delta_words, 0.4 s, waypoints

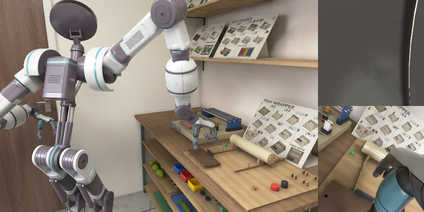R 240 484 1120, 12 99 4, 95 -12 30, 70, tips 21 -3 153, 21 119 155, 9 55 92. L -774 553 1469, 17 89 -43, -98 20 2, 93, tips 21 -1 153, 30 -115 154, 6 -115 154. Base. Camera 1397, -1 24 97, 100 2 0

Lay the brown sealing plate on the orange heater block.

R left 19 down 14 near 12 tipnear 2 tipleft 6 close 1t500500500i500500500m500500500 L right 1 away 1 tipaway 0 close 1t500500500i500500500m500500500 B500500500
